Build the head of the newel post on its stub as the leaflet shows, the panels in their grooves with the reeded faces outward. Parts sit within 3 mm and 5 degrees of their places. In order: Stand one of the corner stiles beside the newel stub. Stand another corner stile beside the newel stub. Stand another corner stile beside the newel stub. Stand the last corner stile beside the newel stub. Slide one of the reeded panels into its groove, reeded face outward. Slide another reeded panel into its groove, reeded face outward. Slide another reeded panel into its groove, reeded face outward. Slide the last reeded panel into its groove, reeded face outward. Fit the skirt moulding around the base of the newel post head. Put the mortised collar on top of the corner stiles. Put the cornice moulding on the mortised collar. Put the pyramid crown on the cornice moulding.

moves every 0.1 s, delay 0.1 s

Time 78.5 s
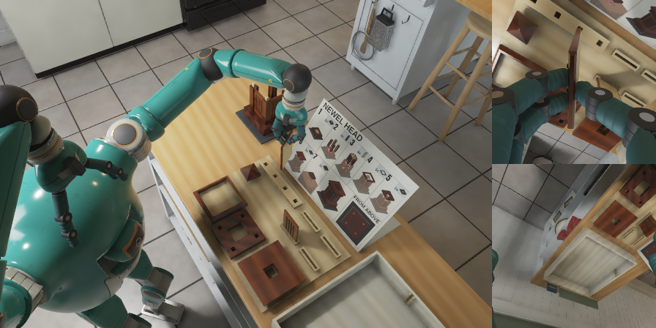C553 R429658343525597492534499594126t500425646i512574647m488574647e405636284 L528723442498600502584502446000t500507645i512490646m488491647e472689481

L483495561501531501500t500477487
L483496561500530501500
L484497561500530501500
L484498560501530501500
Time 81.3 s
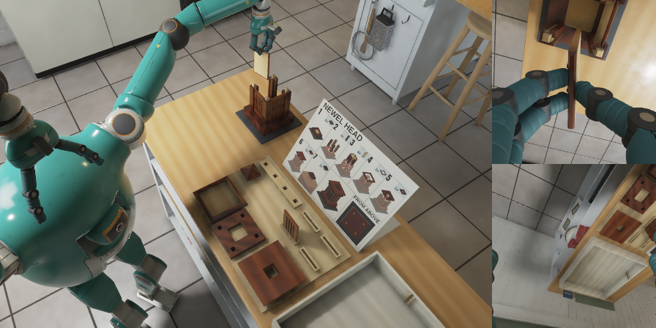C553 R411658356523597488549499587126t500425646i512574647m488574647e381636298 L513721540503600505427506432000t500507645i512490646m488491647e443681506

B456532445
B461528452
B470521463
L501500498500501500500 B481513477
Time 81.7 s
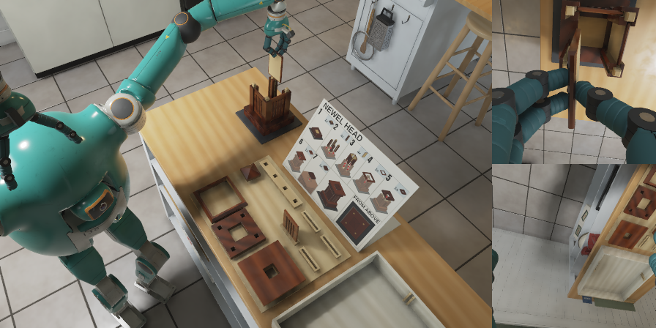C553 R395658372521596484562499578126t500425646i512574647m488574647e355636320 L524721537504600504417506445000t500507645i512490646m488491647e452681515

B492505490
L501498496500500500500
hold
hold
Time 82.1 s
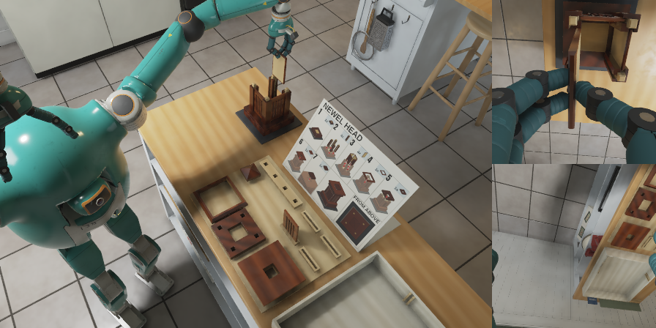C553 R393658374520597484564499576126t500425646i512574647m488574647e349636326 L527721535504600504415506448000t500507645i512490646m488491647e454681516

hold
Lm500524487
hold
hold
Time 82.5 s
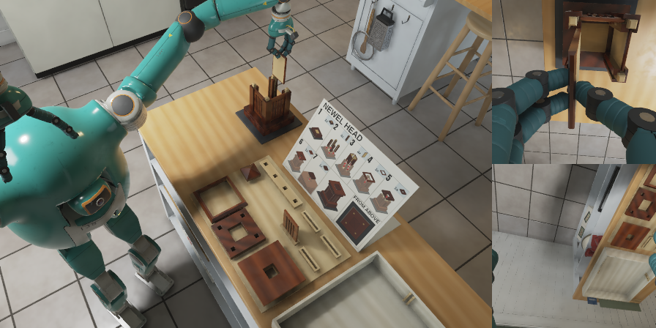C553 R393658374520597484564499577126t500425646i512574647m488574647e349636326 L527721535504600504415506448000t500507645i512490646m488491647e454681516

L504502501501501500500
L507504503502502500500
L507506502502502500500
L505508501
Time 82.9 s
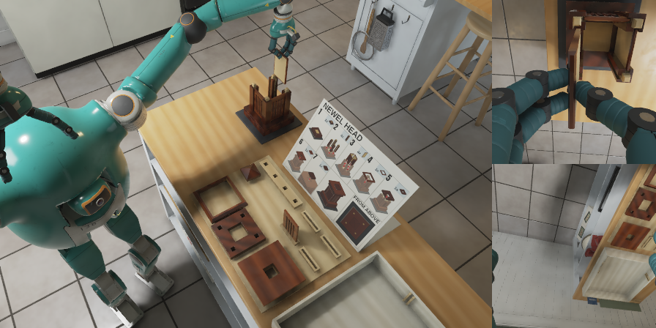C553 R393658374520597484564499577126t500425646i512574647m488574647e349636326 L529722536504600506414507449000t500507645i512490646m488491647e455682515

L502509501
L500510500
L500510500
L500509500
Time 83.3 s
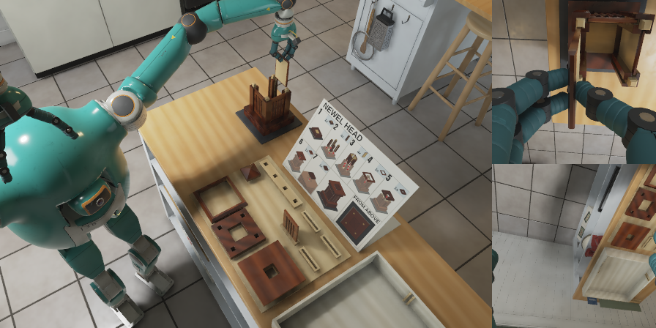C553 R393658374520597484564499577126t500425646i512574647m488574647e349636326 L530726536504600506414507450000t500507645i512490646m488491647e456682515

L500509501
L499511500
L500514500
L500517500
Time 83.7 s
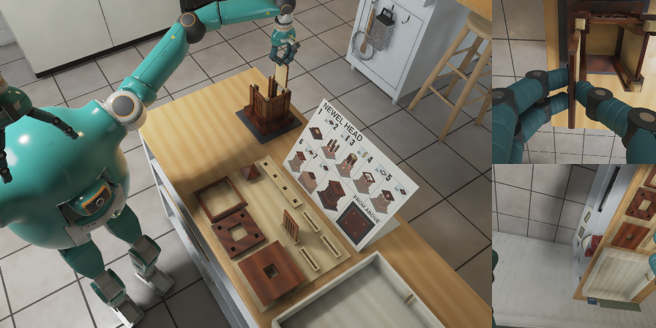C553 R393658374520597484564499577126t500425646i512574647m488574647e349636326 L530731536504600506414507450000t500507645i512490646m488491647e455682516

L500522500
L500527500
L500530500
L499530500
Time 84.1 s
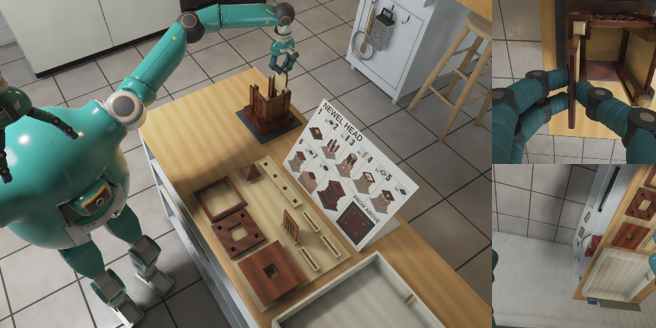C553 R393658374520597484564499577126t500425646i512574647m488574647e349636326 L530741537504600507414507450000t500507645i512490646m488491647e454683517

L500529501
L500527501
L500521500
L500515499
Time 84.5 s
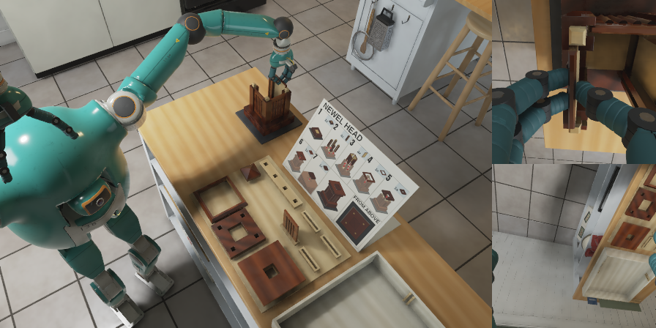C553 R393658374520597484564499577126t500425646i512574647m488574647e349636326 L530754537505600507414507450000t500507645i512490646m488491647e455684517

L500511500t500479489m500524486
L500508500
L500504500
hold
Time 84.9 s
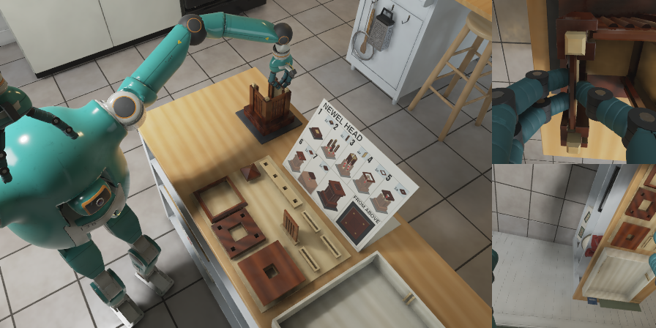C553 R393658374520597484564499577126t500425646i512574647m488574647e349636326 L530758537505600507414507450000t500508645i512490646m488491646e455684516

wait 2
L500501500t500489495i500509496m500513494
L500502500t500501500i500501500m500501500
Lt500502500i500499500m500499500
Lt500502500i500497500m500497500
L500501500t500502500i500496500m500496500
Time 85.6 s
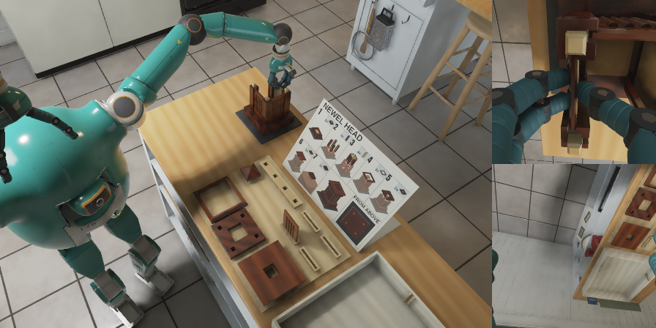C553 R393658374520597484564499577126t500425646i512574647m488574647e349636326 L530758537505600507414507450003t500510646i512489646m488491647e455684516

L500497500t500509500i500491500m500492500
L500487500t500516499i500486500m500486500
L500478498500499500500t500513499i500490500m500488500
L501472490500493500500t500508500m500492500
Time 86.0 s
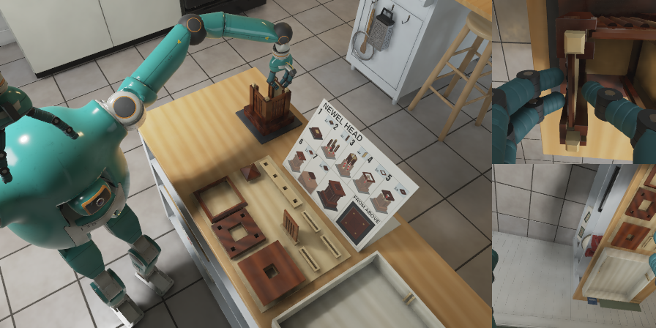C553 R393658374520597484564499577126t500425646i512574647m488574647e349637326 L530756537505600507414507450019t500518646i512481646m488483647e455684517

L501473478500485500500e496498502
L501482460500474500500
L501492446499465500500
L501499440499460501500
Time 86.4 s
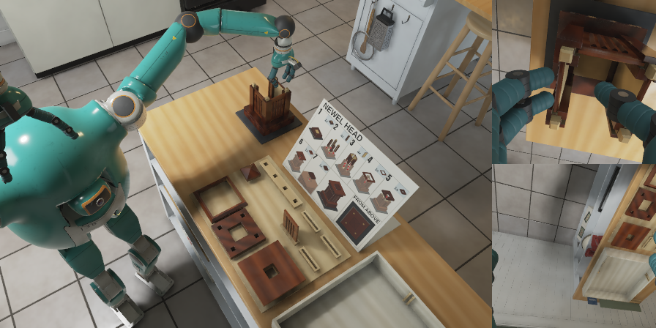C553 R393658374520597484564499576126t500425646i512574647m488574647e349637326 L530746527504600507427508432034t500526646i512476646m488475647e453683517

L501501437499458501500
L501502436499457500500
L501503436499457499500
L501504435499456499500
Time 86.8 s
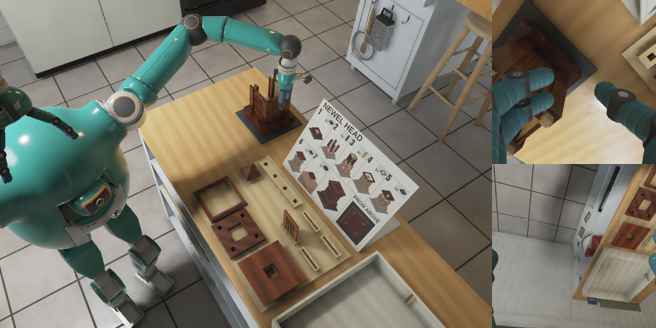C553 R393658374520597484564499576126t500425646i512574647m488574647e349637326 L531746500500600507480506402034t500526646i512475646m488475647e458683514

L502504435499456499500
L501505434498456499500
L501506434498456499500
L501506434499455499500e526510471
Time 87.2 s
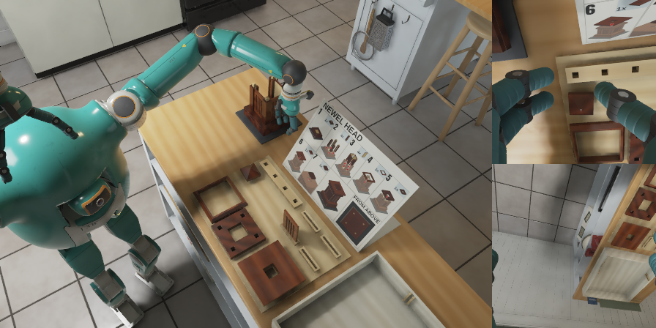C553 R393658374520597484564499577126t500425646i512574647m488574647e349637326 L531748471499600504543504410034t500526646i512475646m488475647e468688507

L501506435499456499500
L502506434499456499500
L501509435499455499500
L502509436500456499500
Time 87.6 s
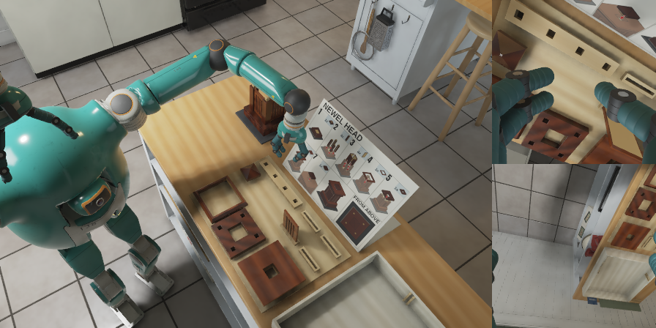C553 R393658374520597484564499577126t500425646i512574647m488574647e349636326 L532751442498600501589502455034t500526646i512475646m488475647e479693493

L501509438500458499500
L501509442500461499500
L501509449500466499500
L501509458500472499500
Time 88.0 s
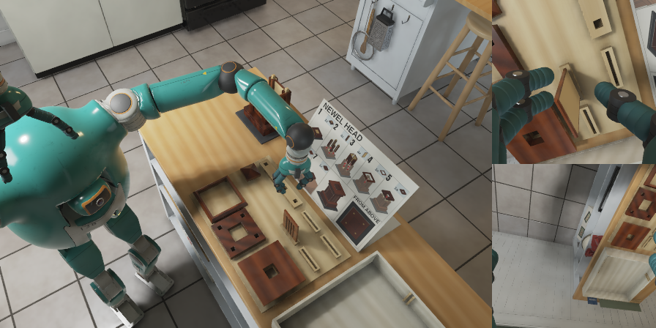C553 R393658374520597484564499576126t500425646i512574647m488574647e349636326 L533755415499600501599501516034t500526646i512475646m488475647e487698474

L501509466500476499500
L501511477499484499500
L500514488499492499500e501503491
L500511497
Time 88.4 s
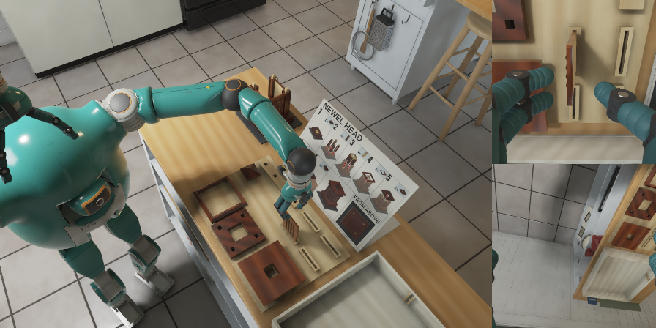C553 R393658374520597484564499576126t500425646i512574647m488574647e349636326 L533759399500600500587500549034t500526646i512475646m488475647e490701460

L500504499
hold
L500500500500500500500
Lt500497500i500502500m500503500
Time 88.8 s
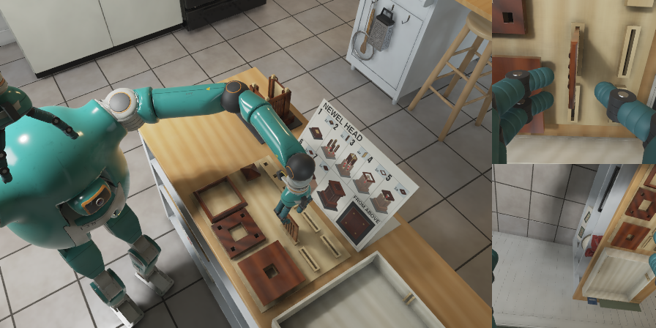C553 R393658374520597484564499577126t500425646i512574647m488574647e349636326 L533762398501600500586499551034t500526646i512475646m488475647e490701460

L500503500t500494500i500504500m500505500
L500506500m500505500
L499510500t500494500i500504500m500505500
L499511500t500494500i500504500m500505500
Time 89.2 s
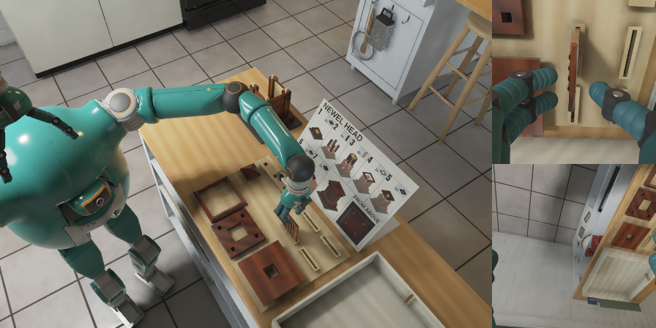C553 R393658374520597484564499577126t500425646i512574647m488574647e349636326 L533764398501600500586499552025t500521646i512479646m488479647e490702460

L500511500t500494500i500504500m500505500
L500509500t500494500i500504500m500505500
L500507500t500494500i500504500m500505500
L500505500t500494500i500504500m500505500
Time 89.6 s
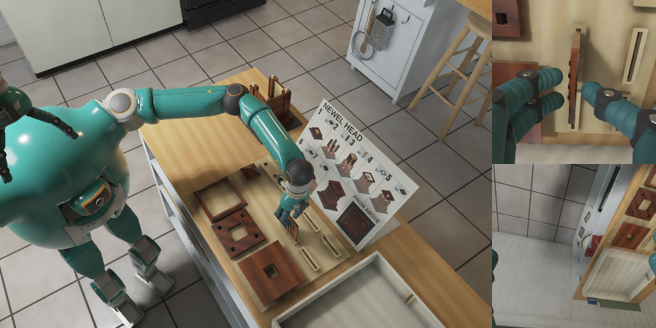C553 R393658374520597484564499577126t500425646i512574647m488574647e349636326 L533768398501600500586499552013t500514646i512483646m488485647e490704460

L500503500t500494500i500504500m500505500
Lt500494500i500504500m500505500
Lt500499500i500504501m500501500
Li500504500
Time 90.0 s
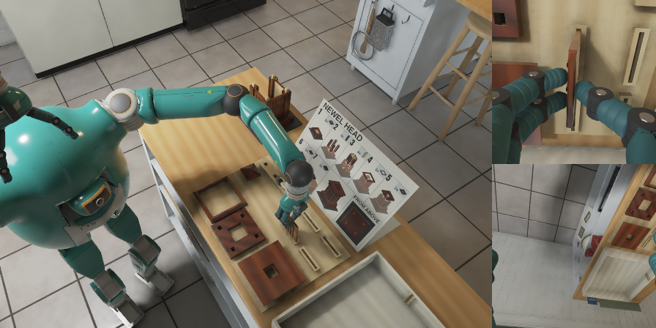C553 R393658374520597484564499577126t500425646i512574647m488574647e349636326 L533769398501600500586499552003t500508646i512487646m488488647e490704460

Lt500495498i500502499m500504498
Lt500485493i500508496m500512496
Lt500476487i500514493m500518492
L500499500t500474484i500518491m500521490
L500491500t500475485i500518491
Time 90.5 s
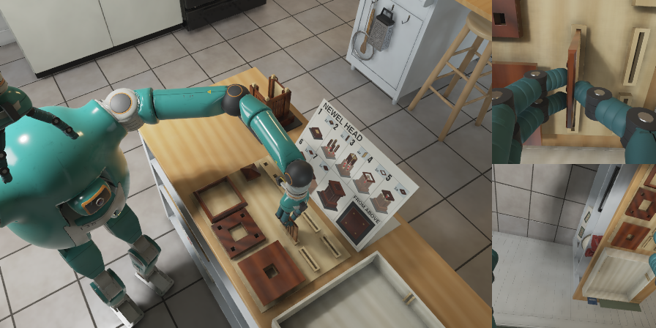C553 R393658374520597484564499577126t500425646i512574647m488574647e349636326 L533769398501600500586499552001t500507645i512489646m488489647e490704460

L500481501500501500500t500476486m500521490
L501474511500506500500
L502471525500513501500
L503470540500521501500
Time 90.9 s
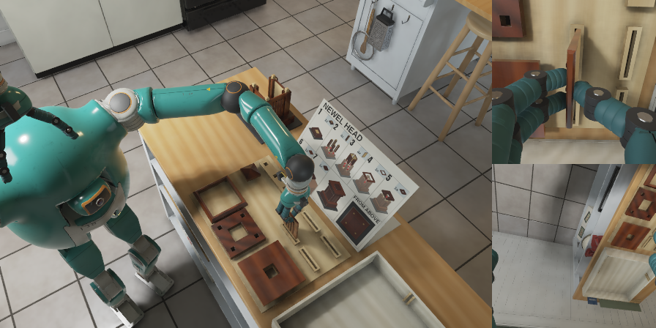C553 R393658374520597484564499577126t500425646i512574647m488574647e349636326 L533762400501600500588499548000t500506645i512489646m488489647e490701461

L503470550500527501500
L503471555500529501500
L503471556500530502500
L504472557501531502500
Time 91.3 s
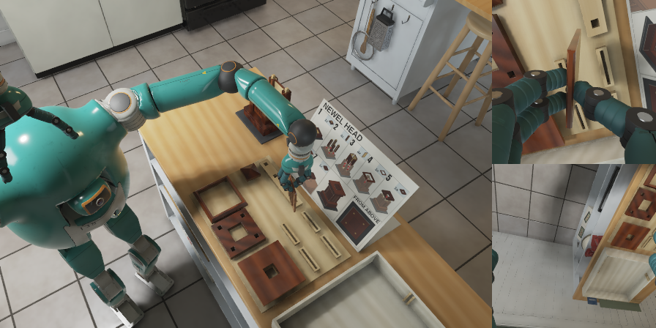C553 R393658374520597484564499577126t500425646i512574647m488574647e349636326 L534749420500600500599500514000t500506645i512489646m488489647e486695477

L504472558500531501500
L504473558500531501500
L504473558501532501500
L504474556501532501500
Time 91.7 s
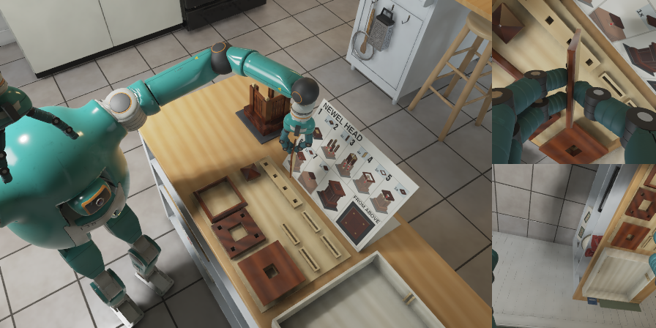C553 R393658374520597484564499577126t500425646i512574647m488574647e349636326 L536737446498600501595502468000t500506645i512489646m488489647e479690491

L504475554501530501500
L504477550501527501500
L504480545501524501500
L503483538501521500500
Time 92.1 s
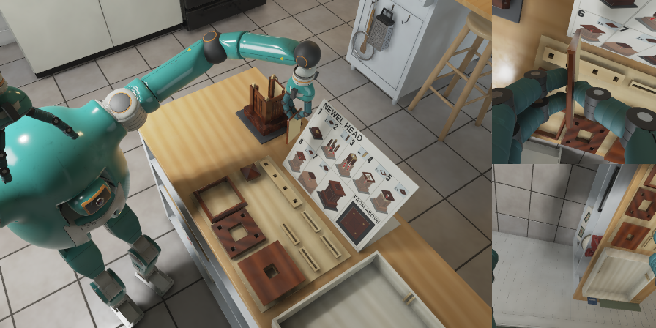C553 R393658374520597484564499577126t500425646i512574647m488574647e349636326 L537726470497600503571504430000t500506645i512489646m488489647e474687499

L502486532501518500500
L502489525501514500500
L501492519501511500500
L501495511501507500500
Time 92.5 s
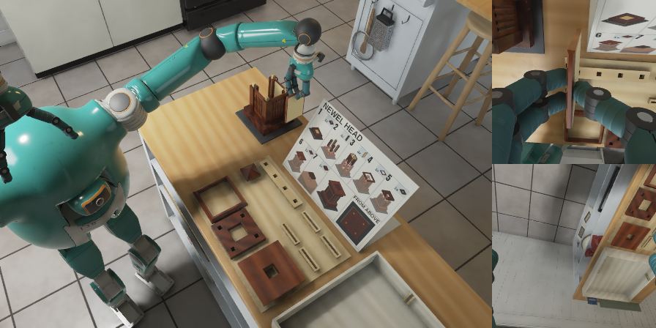C553 R393658374520597484564499577126t500425646i512574647m488574647e349636326 L538720484497600504550505414000t500506645i512489646m488489647e472686501

hold
hold
L500500500
hold
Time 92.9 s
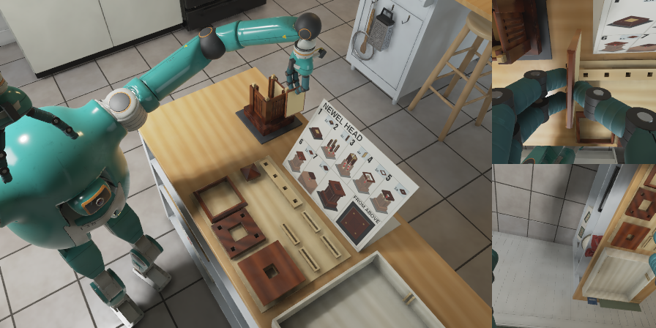C553 R393658374520597484564499577126t500425646i512574647m488574647e349636326 L538718487498600505545506411000t500506645i512489646m488489647e471686501

B494501502
B482505505
B468509509
B455511513
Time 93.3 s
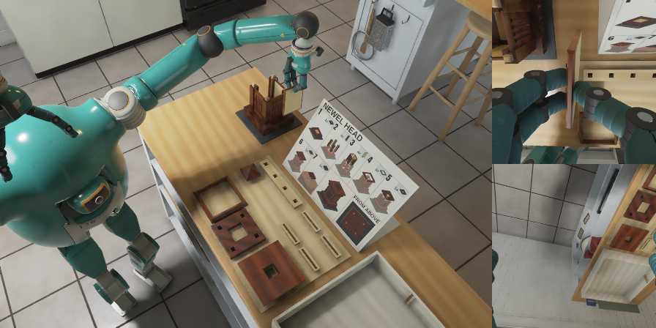C553 R391659377520597485564499577126t500425646i512574647m488574647e348636329 L535719492497600506546507411000t500506645i512489646m488489647e469686504

B446513515
B443514516
B445514515
B452512514
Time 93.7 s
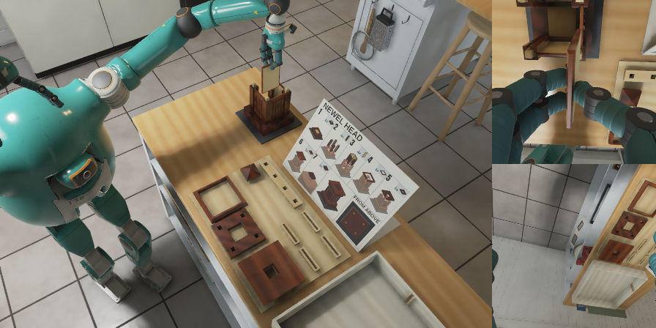C553 R377658399521597485560499580126t500425646i512574647m488574647e338636346 L516718520497600505550506413000t500506645i512489646m488489647e452686527

B461510511
B474507507
B489503503
Lt500477487i500519491
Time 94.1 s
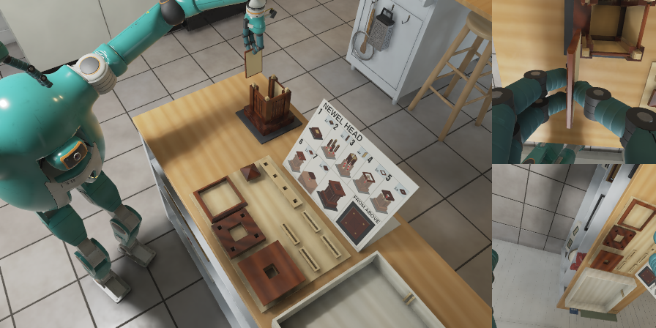C553 R368658413522596485558499582126t500425646i512574647m488574647e330636360 L504718538498600505552505415000t500506645i512489646m488489647e437686545

hold
hold
hold
hold
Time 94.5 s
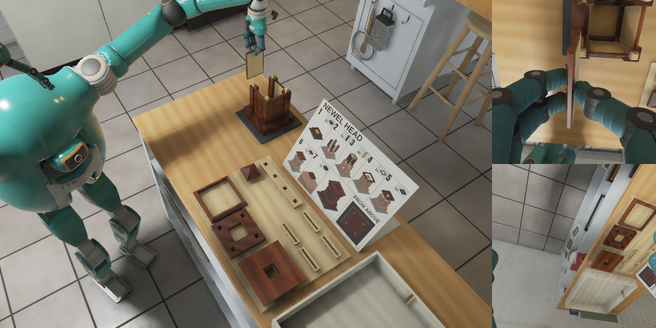C553 R370658411522597486558499582126t500425646i512574647m488574647e330636360 L505718536497600505552506415000t500506645i512489646m488489647e437686545

hold
hold
hold
hold
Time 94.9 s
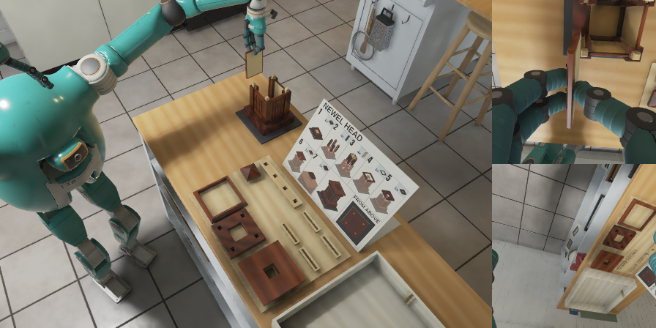C553 R370658411522597486558499582126t500425646i512574647m488574647e330636360 L505718537497600505552506415000t500506645i512489646m488489647e437686545

L507502503
L515504505501500501500
L520505505
L520506505501501502500
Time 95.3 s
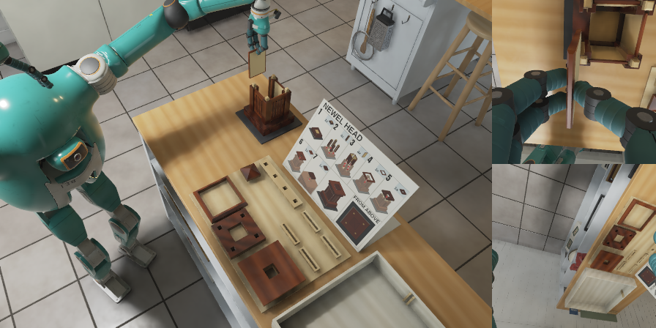C553 R369658412522597486558499582126t500425646i512574647m488574647e330636360 L509719538496600506552507415000t500506645i512489646m488489647e440686542

L514507505
L508508503
L503505502
hold
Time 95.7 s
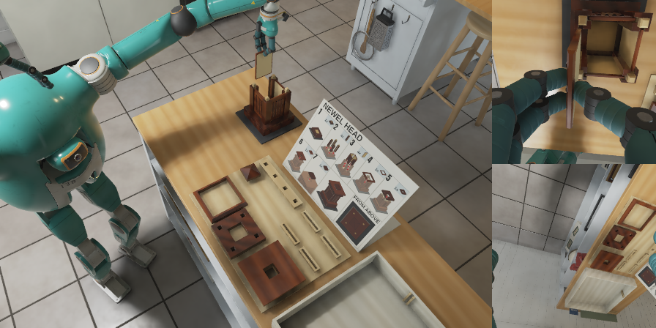C553 R369658412522597486558499582126t500425646i512574647m488574647e330636360 L514723540494600506551508415000t500506645i512489646m488489647e446688533

hold
hold
L501502500
L501505499500499500500
L501508499
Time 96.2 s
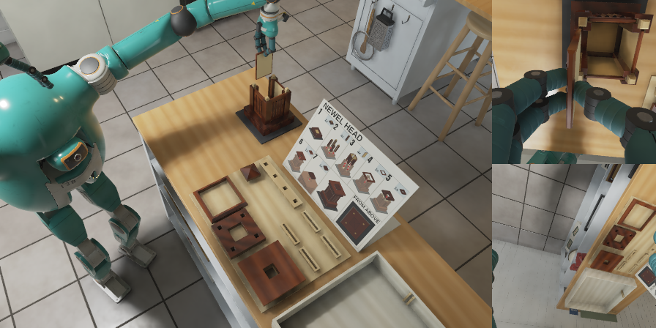C553 R369658412522597486558499582126t500425646i512574647m488574647e330636360 L514723540495600507551508415000t500506645i512489646m488489647e446688534

L500509500
L500509500
L500509500
L500510500
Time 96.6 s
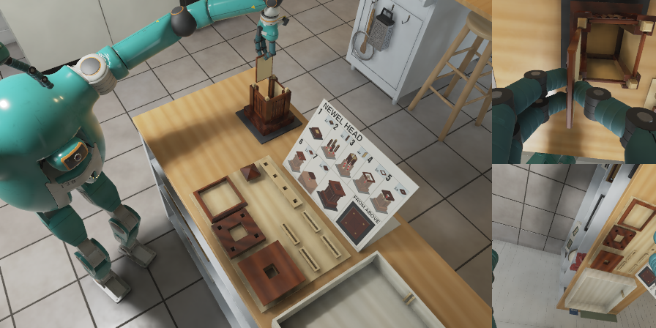C553 R369658412522597486558499582126t500425646i512574647m488574647e330636360 L514727540495600507552509415000t500506645i512489646m488489647e446689535

L500511500
L500514500
L499517500
L500522500
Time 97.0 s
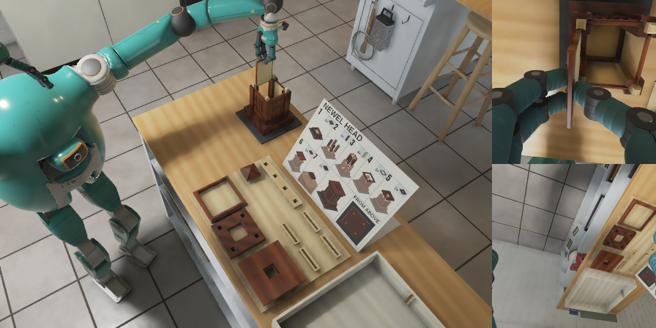C553 R369658412522597486558499582126t500425646i512574647m488574647e330636360 L514732540495600507552509415000t500506645i512489646m488489647e445691537

L500527500
L500529500
L500530501
L500529500
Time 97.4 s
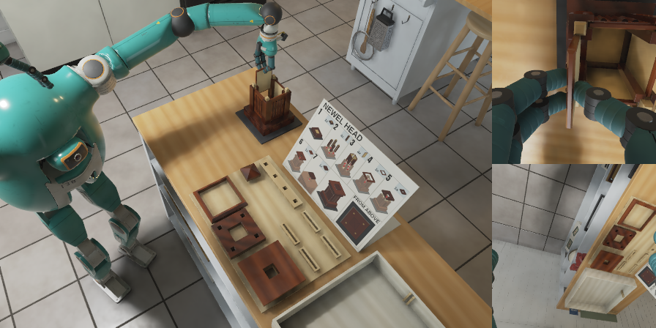C553 R369658412522597486558499582126t500425646i512574647m488574647e330636360 L514743540495600507552509415000t500506645i512489646m488489647e443694540

L500527500t500478487i500520490m500522489
L500522500
L500516500
L500511500
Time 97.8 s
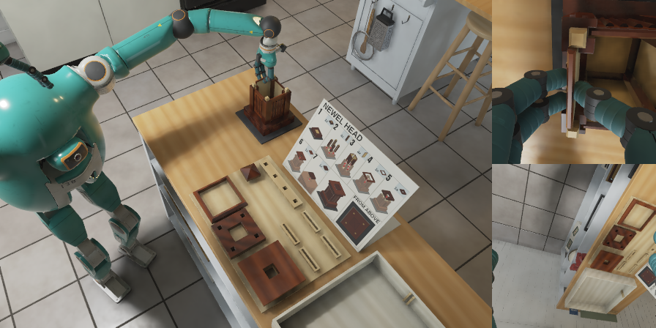C553 R369658412522597486558499582126t500425646i512574647m488574647e330636360 L514755540495600507552509415000t500506645i512489646m488490647e443697542

L500508500
L500504500
hold
hold
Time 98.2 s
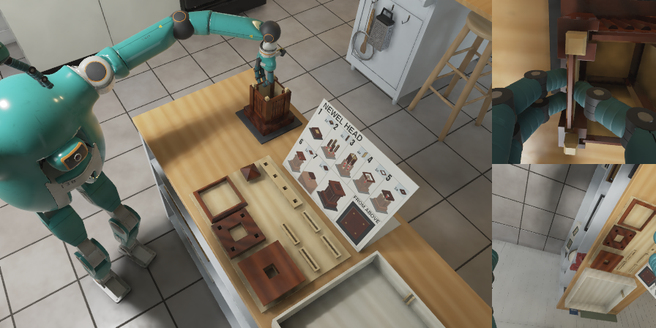C553 R369658412522597486558499582126t500425646i512574647m488574647e330636360 L514758540495600507552509415000t500506645i512489646m488490647e443698542

L500501500t500483491i500515493m500516493
Lt500494498i500505498m500506498
Lt500501500i500499500m500499500
Lt500502500i500498500m500498500
Lt500503500i500497500m500497500
L500498500t500504500i500496500m500496500
L500489500t500515499i500488500m500489499
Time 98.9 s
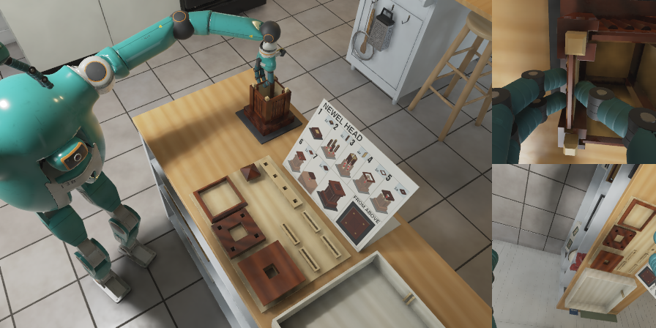C553 R369658412522597486558499582126t500425646i512574647m488574647e330636360 L514759540495600507552508415005t500509646i512487646m488487647e443698542

L499479499t500516499i500487500m500489499
L496473493499496502500t500513500i500492500m500491500
L493471484498491503500t500506500
L486482469496484504500
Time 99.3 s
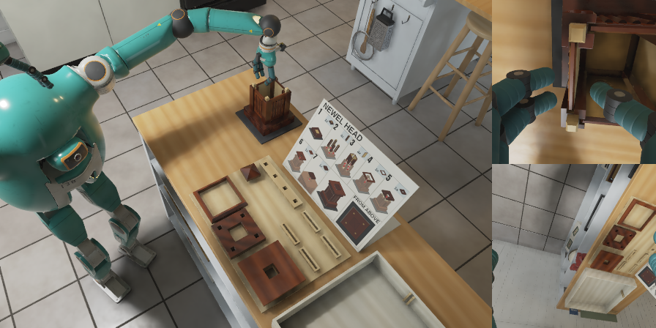C553 R369658412522597486558499582126t500425646i512574647m488574647e330636360 L514751539494600506554508416031t500524645i512475646m488477646e443696542

L478495455495477506500
L474505449493472507500
L473510447491471507500
L472515447491471506500
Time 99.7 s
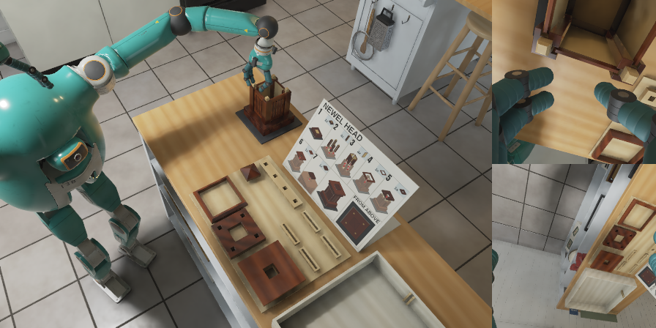C553 R369658412522597486558499582126t500425646i512574647m488574647e330636360 L506747521487599495577507436034t500526645i512475646m488475647e441694543

L473517448490471504500
L473518448489472503500
L473519448489472503500
L473522448490472502500
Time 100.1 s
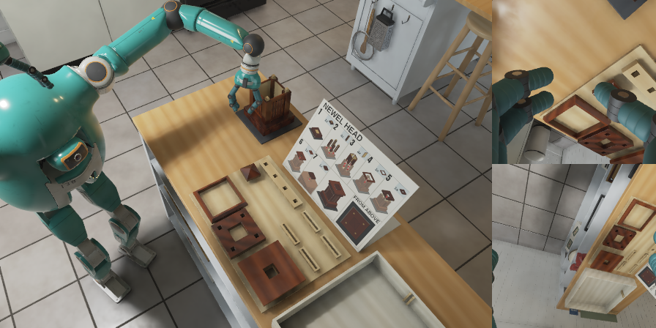C553 R369658412522597486558499582126t500425646i512574647m488574647e330636360 L494754498487596476596506473034t500526645i512475646m488475647e436691548

L474523449490472500500
L474524449490472499500
L474524452490473498500
L477522458491477497500
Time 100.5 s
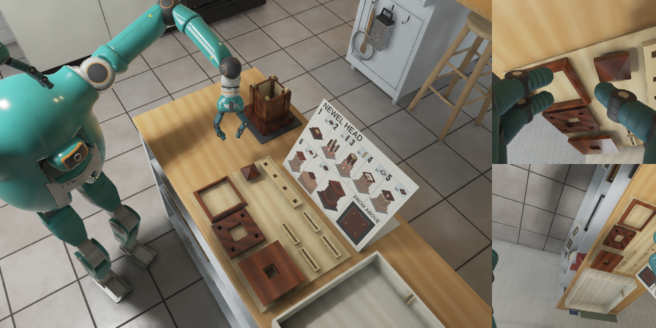C553 R369658412522597486558499582126t500425646i512574647m488574647e330636360 L483764475501591460599505514034t500526645i512475646m488475647e433690551

L481519464492481497500
L483518467493483497500e511510492
L483519469494483497500
L484518469495484497500
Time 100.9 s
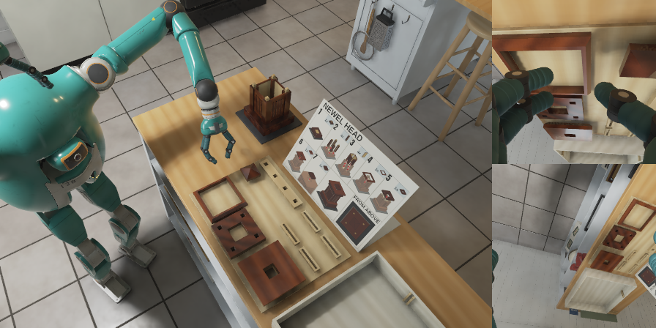C553 R369658412522597486558499582126t500425646i512574647m488574647e330636360 L475772458519586452591504542034t500526645i512475646m488475647e436693549

L487519474496486498500
L490518478496488497500e515530488
L494517486497492498500
L498516494498496499500
